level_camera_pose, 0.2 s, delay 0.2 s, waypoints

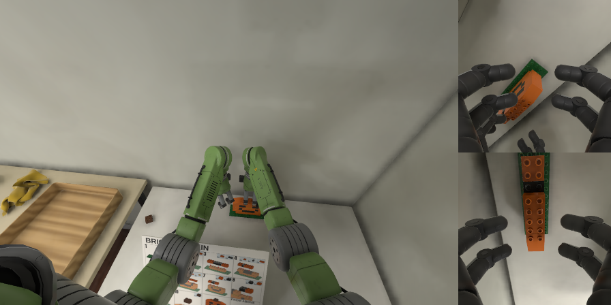R 96 720 469, 1 100 1, -12 2 -99, 54, tips 18 -35 135, 18 35 135, -18 35 135, -18 -35 136. L -38 685 432, 0 100 0, -53 0 84, 39, tips 18 27 131, 18 -27 130, -18 -27 131, -18 27 130. Base. Camera 1619, 0 69 73, 100 0 0
R524680367501600501488502401054t500500500i500500500m500500500r500500500 L490671358500600500447500584039t500500500i500500500m500500500r500500500 B500500500

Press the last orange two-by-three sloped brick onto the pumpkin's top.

R524678367501600501488501401054t501500499m500501500 L490670358500600500447500585039m500499500
